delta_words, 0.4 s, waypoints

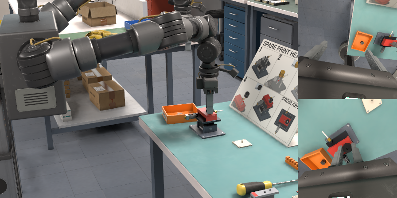R 183 616 1619, 0 100 0, -1 0 -100, 25. L 117 451 1907, 0 100 0, 21 0 -98, 110. Camera 712, -2 33 94, 100 5 0

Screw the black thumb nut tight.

R right 1 away 1 cw 1 open 15 L away 1
